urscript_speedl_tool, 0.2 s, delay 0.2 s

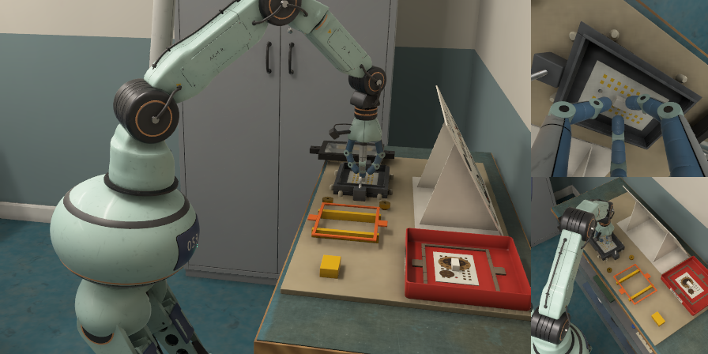R 267 561 1637, 2 100 4, 21 -5 98, 23, tips 0 -21 144, 17 8 145, -17 8 145. Base. Camera 617, 0 33 94, 100 -1 0

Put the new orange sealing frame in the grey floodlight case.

speedl(in_tool([-0.001, -0.065, -0.105, -0.12, -0.19, -0.08]), a=5)
rq_move(7)
set_thumb([0.000, -0.107, -0.001])
set_index([0.107, 0.063, 0.002])
set_middle([-0.107, 0.061, 0.002])
set_base([0.000, 0.000, 0.00])
